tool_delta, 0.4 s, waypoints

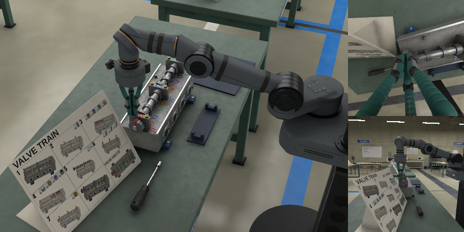R -139 1147 1338, 0 100 0, -12 0 99, 8. Base. Camera 1320, 0 66 75, 100 -1 0

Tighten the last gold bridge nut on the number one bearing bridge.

R498500499500499509492 B500500500
